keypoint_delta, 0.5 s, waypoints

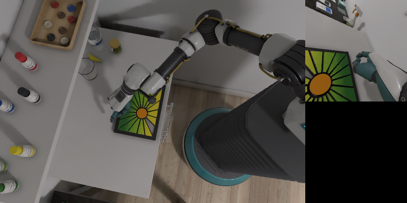R -138 988 219, -6 100 -2, -74 -6 -66, 0, tips 33 81 94, 29 114 119, 5 40 66, -9 37 65, -23 37 61. Base. Camera 1038, -1 97 25, 100 1 0

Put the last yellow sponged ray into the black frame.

R513501521503500499498500505t500497501i500495502m500500497r499501494l501500494 B500500500
